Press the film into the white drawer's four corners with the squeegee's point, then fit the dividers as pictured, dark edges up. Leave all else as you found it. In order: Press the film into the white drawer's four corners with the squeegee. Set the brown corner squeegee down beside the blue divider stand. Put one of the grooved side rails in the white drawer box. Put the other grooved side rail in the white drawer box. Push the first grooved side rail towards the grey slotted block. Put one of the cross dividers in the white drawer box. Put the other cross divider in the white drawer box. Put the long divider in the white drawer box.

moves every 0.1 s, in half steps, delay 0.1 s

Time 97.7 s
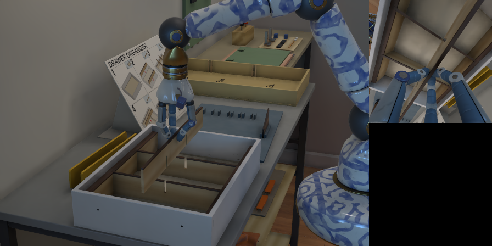C521 R495627570500600500406500534000t500490646i506505645m496505645e574545580

R501520502499502498500
R499522503499502498500
R500520500
R500516500
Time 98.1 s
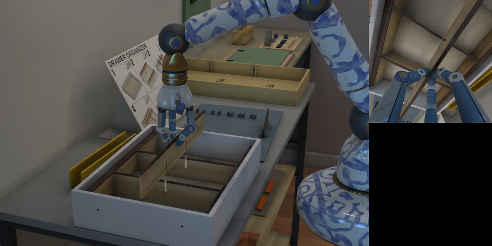C521 R495631570501600500407501536000t500490646i506505645m496505645e572546581

R501512502
R500510500
R500506500
hold
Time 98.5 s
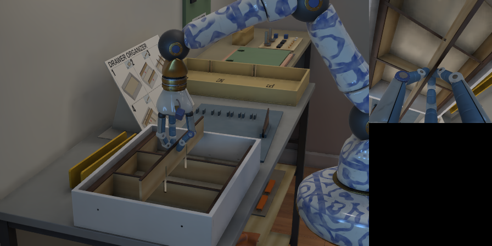C521 R495634570501600500407501536000t500490646i506505645m496505645e571547581

hold
hold
R502502499
R502508499
R502518499
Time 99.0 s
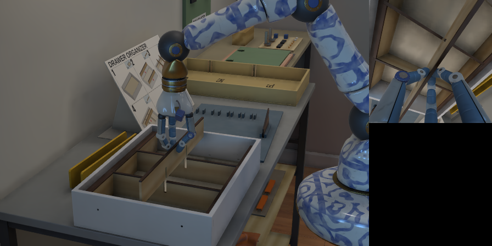C521 R495635570501600500407501536000t500490646i506505645m496505645e571547581

R500526500
R500526500
R500522500
R502516499
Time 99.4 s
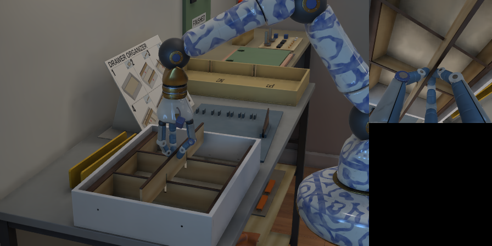C521 R495640570501600500407501536000t500490646i506505645m496505645e569548581

R502510499
hold
hold
hold
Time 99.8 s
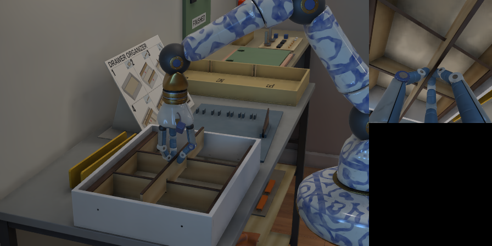C521 R495642570501600500407501536000t500490646i506505645m496505645e569548581

R498500501
R498502501
R500504500
R500506500
R500508500
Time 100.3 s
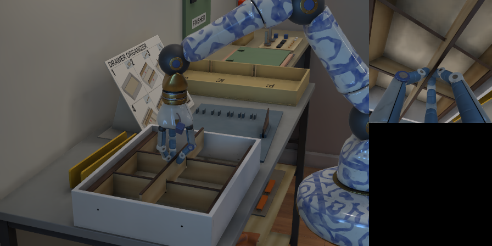C521 R495642570501600500407501536000t500490646i506505645m496505645e569548581

R500508500
R500508500
R500506500
hold
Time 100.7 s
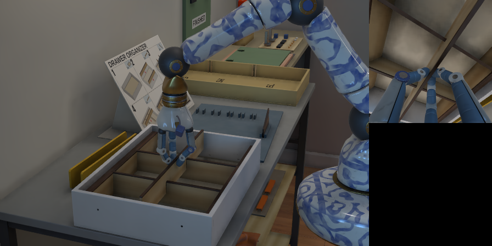C521 R495644570501600500407501536000t500490646i506505645m496505645e568549581

hold
R501508502
R501516502
R501524502m534477462
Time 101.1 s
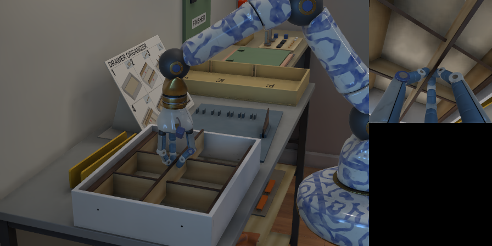C521 R495646570501600500407501536000t500490646i506505645m496505645e568549582

R500528500
R500526500
R500522500
R500514500
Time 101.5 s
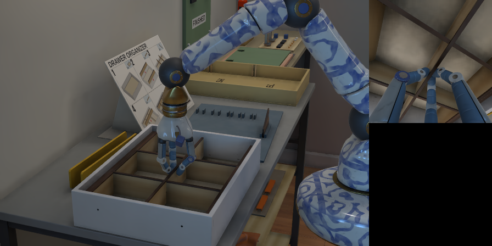C521 R495651570501600500407501536000t500490645i506505645m496505645e566550582

R500512500
Rt500531477
R500512500
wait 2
R500506500
R500500500t500525484i472482475m528481474
Rt500509495i489493493m511493493
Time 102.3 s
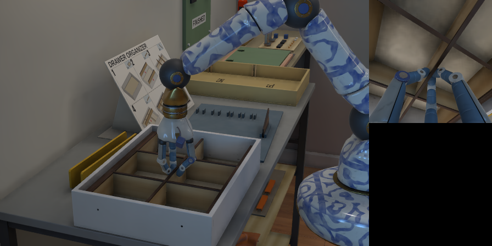C521 R495651570501600500407501536000t500490645i506505645m496505645e566550582

Rt500499500i500500501m499500500
Rt500499500i501500500m499500500
Rt500499499i501501499m499500499
Rt500499499i501501499m499500499
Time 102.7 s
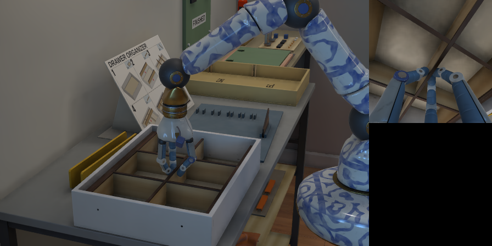C521 R495651570501600500407501536005t500487646i507507646m494507646e566550582

Rt500495500i505502500m494503500
Rt500492501i507502501m490503501
Rt500494501i507502501m490503501
Rt500499501m494501501
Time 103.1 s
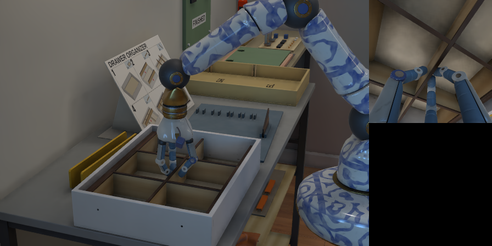C521 R495651570501600500407501535017t500481646i513508646m487509646e566550582

Rt500501500m498500500
hold
Ri501500500
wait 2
R500492500
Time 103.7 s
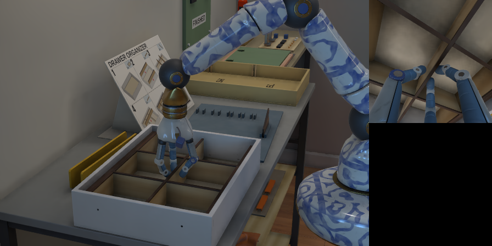C521 R495651570501600500407501535021t500481646i516509646m484509646e566550582

R500480500
R500462500
R500444500t500496500i503502500m497502500
R500420500t500491500i508505500m492505500
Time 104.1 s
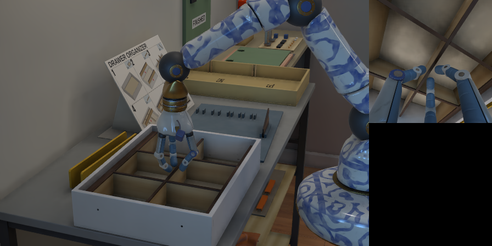C521 R495643570501600500407501536023t500480646i517510646m483510646e569548581

R500404500t500489500i510505500m490505500
R501406502
R501416502
R500438500
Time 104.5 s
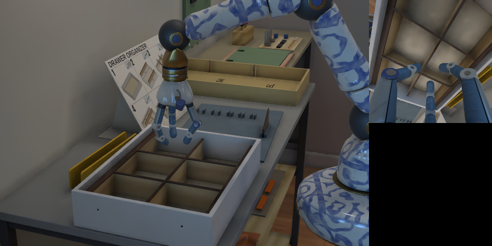C521 R495623570500600500407500535044t500470646i526515646m474515646e574545581

R500460500
R500482500
hold
hold
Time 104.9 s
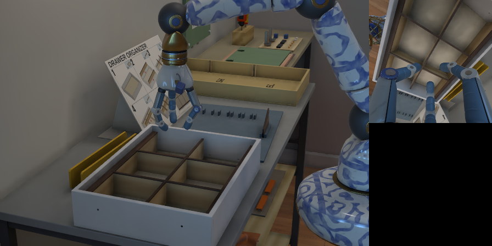C521 R495618570501600500407501536045t500469646i527515646m473515646e575545581

hold
hold
hold
hold
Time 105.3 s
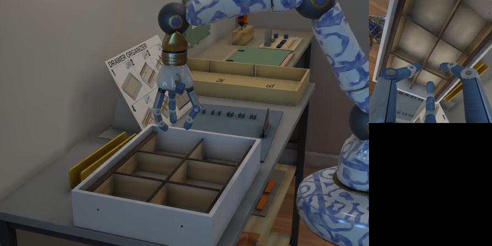C521 R495618570501600500407501536045t500469646i527515646m473515646e575545581

hold
hold
hold
hold
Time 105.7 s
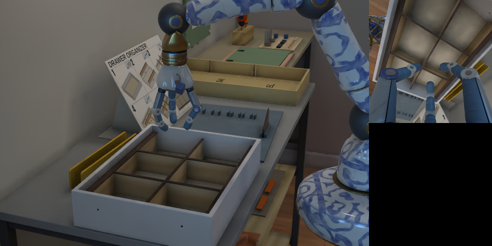C521 R495618570501600500407501536045t500469646i527515646m473515646e575545581

done
